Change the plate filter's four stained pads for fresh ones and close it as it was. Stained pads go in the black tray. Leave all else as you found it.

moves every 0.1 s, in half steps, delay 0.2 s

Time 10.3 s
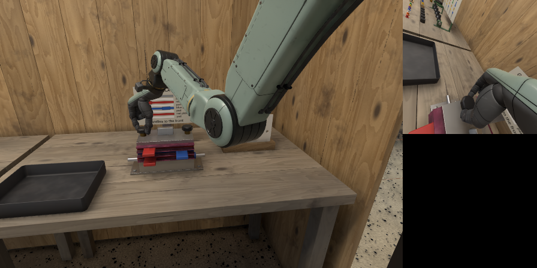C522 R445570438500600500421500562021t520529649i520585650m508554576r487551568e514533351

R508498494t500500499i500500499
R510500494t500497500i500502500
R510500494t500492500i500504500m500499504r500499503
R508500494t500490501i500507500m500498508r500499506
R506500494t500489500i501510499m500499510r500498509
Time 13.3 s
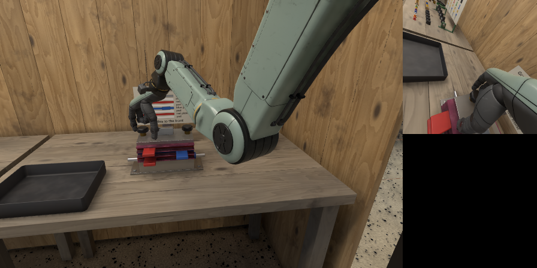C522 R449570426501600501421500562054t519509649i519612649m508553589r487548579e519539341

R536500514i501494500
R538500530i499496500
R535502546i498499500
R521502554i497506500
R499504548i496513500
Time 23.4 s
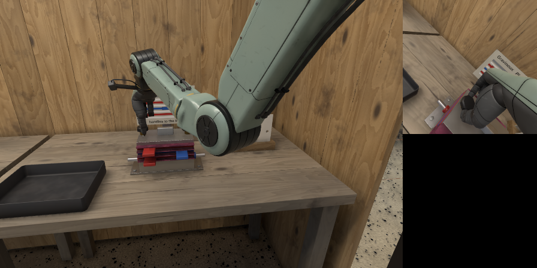C522 R445569438501600500456500590021t519529648i520584650m508554575r487552567e512535346

R500500498498442500500
R500500498498440500500
R500500498498438500500
R500500498498438500500
R500500498500438500500
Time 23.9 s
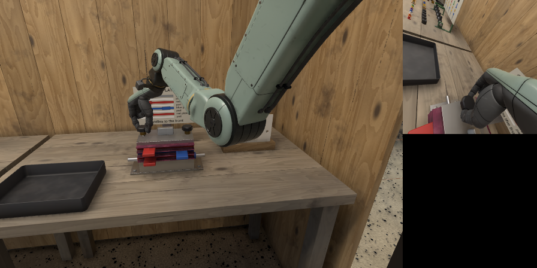C522 R445569438500600500414500552021t519529648i520584650m508554575r487552567e514531354

R500500498500436500500
R500500498498434500500
R500500498498434498500
R500500498500436498500
R500500498500440500500
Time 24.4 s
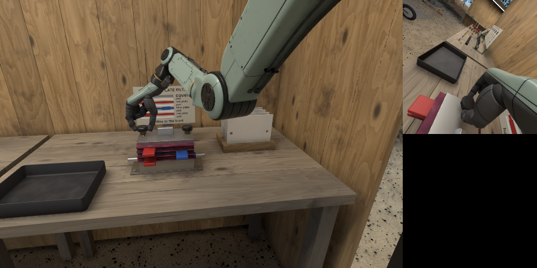C522 R445569438500600500400500492021t519529648i520584650m508554575r487552567e511520370

R500500498500448500500
R500496498500464498500
R500492498500484498500
R500492498
hold
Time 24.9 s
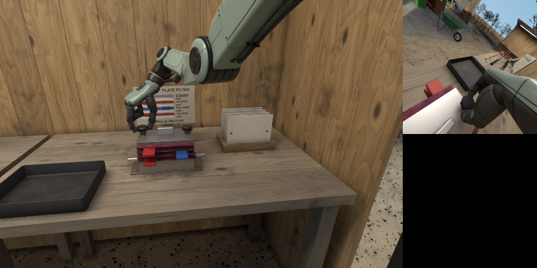C522 R445568438500600500414500449021t519529648i520584650m508554575r487552567e506506380

R500496500
R500498502
hold
hold
hold
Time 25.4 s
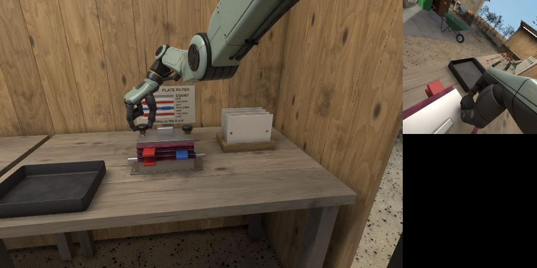C522 R445567438500600500414500449021t519529648i520584650m508554575r487552567e506506380

R502498498
hold
hold
hold
R500482500
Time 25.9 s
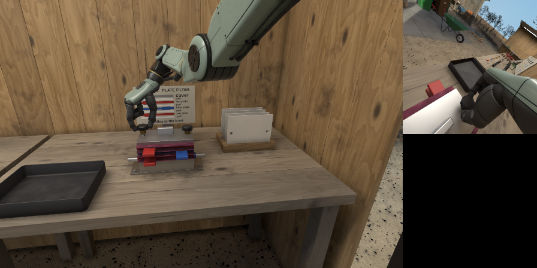C522 R445567438500600500414500449021t519529648i520584650m508554575r487552567e506507380

R498466500
R490470500500502500500
R482482500500508500500
R468494504500522500500
R454504505500536500500
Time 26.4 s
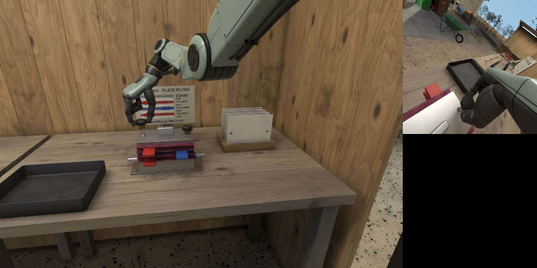C522 R443562438500600500413500451021t519529648i520584650m508554575r487552567e505506380

R448512505500548500500
R448520503500556500500
R450528503500560502500
R452532505502562502500
R454538503502562500500
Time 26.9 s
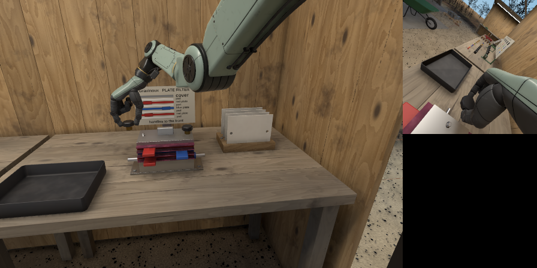C522 R430566439501600499400501495021t519529648i520584650m508554575r487552567e503513372

R458542504502560500500
R466544504504558502500
R472544502504554502500
R476546502502552500500
R482546502502550500500
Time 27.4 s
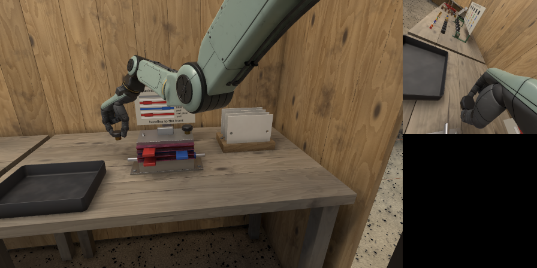C522 R419577440500600499413500549021t519529648i520584650m508554575r487552567e500521361

R486546502502546500500
R488550500502542500500
R492556500502534500500
R496560500502524500500
R498556500502514500500
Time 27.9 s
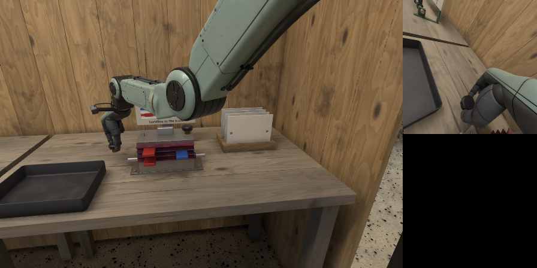C522 R415591441500600499440501580021t519529648i520584650m508554575r487552567e495521357

R500548498
R502534498
R502520500t502516496i503483495
R500508502t501506499i501494499
R500504500t500499500i500501500
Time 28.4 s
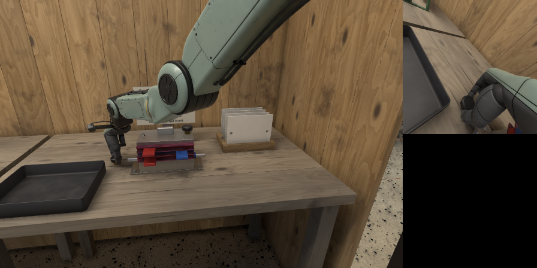C522 R415602441500600500445500583021t519529648i520584650m508554575r487552567e492518358

hold
Ri500501500
Rt500499500
Rt500497500i500503500
Rt500493500i500506500m500499504r500498503
Rm500498508r500497507
Ri500503500m500498509r500497508
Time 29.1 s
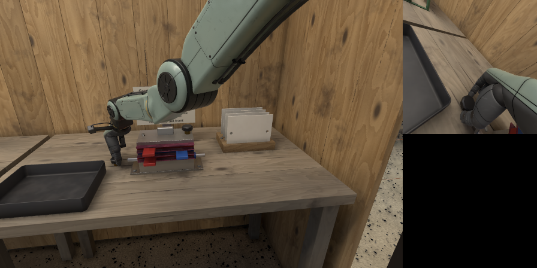C522 R415603441500600500445500583026t519525649i520588650m508554576r487552567e492518358

Rm500499508r500498507
R500496500m500500506r500499505
R500480500r500500504
R500460500m500500502
R504440500
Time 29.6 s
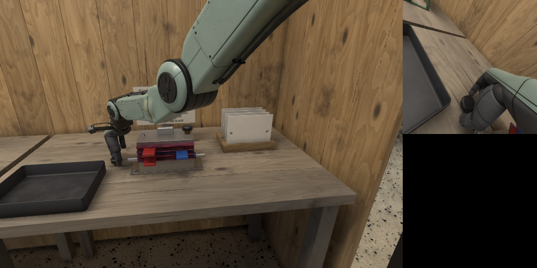C522 R415602441500600500445500583033t519520649i520592650m508552588r487548578e492519358

R510428500
R526424500500504500500
R540424500498508500500
R556426501498516498500
R576428501500530498500
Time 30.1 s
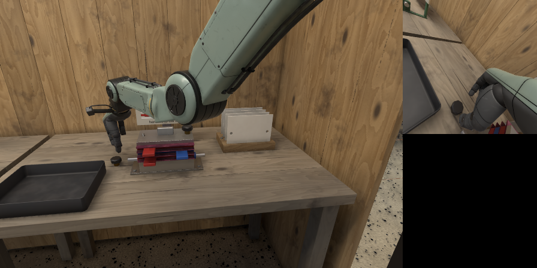C522 R419584441499600501447499585033t519520649i520592650m508552589r487549580e498525353

R594436501500544498500
R604442501498550498500m500500501
R610450503498550498500
R614460505498550498500
R618468505498550498500
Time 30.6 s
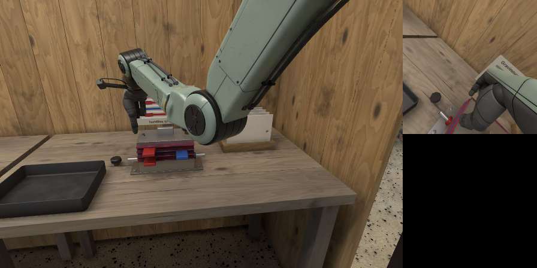C522 R443565441499600501479499598033t519520649i520592650m508552589r487549580e507533348

R620476503498550498500
R618486503500544498500
R610498505500530496500
R590508505498516496500
R556520503
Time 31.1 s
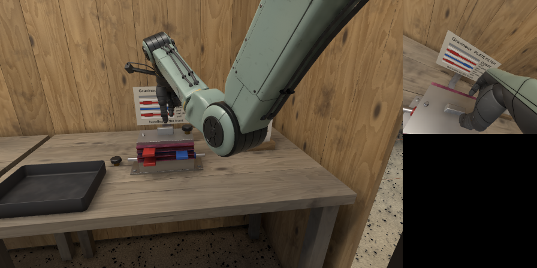C522 R475559442499600501522500597033t519520649i520592650m508552590r487549580e517537345

R528520502
R510512500
hold
hold
hold
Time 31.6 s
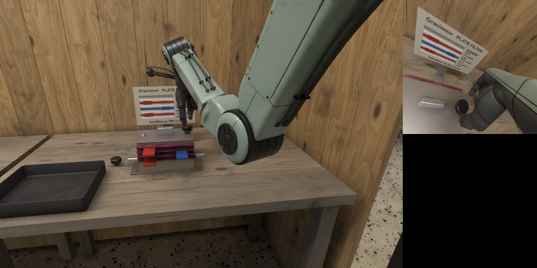C522 R486562443500600500526500596033t519520649i520592650m508552590r487549580e520538343

R498510500
R498522500
R498528500
R498526500t501502500i500497500
R500522500t501505500i500494500
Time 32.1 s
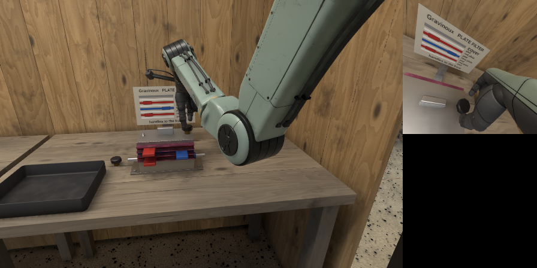C522 R486565443500600500527500596033t519520649i520592650m508552590r487549580e521539342

R500520500t500508500i500491500
R500512500t500511500i501490500
Rt500510500i501494500
Rt501503499i501492498m499501499
Rt502517495i503479494m500500497r500500497
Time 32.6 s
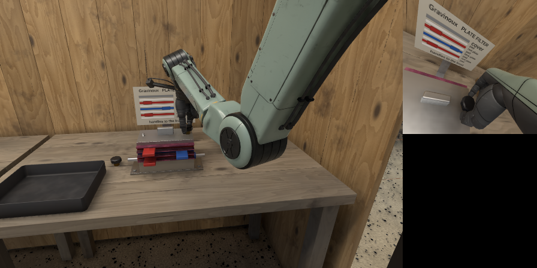C522 R486570443500600500526500596022t519528649i520585651m508552590r487549580e521539341

Rt503529490i505466488m500499496r500500496
Rt503534489i506464487m500500496
Rt503535489i506464487m500500496r500500497
Rm500500496r500500497
R500500498500498500500m500500496r500500497
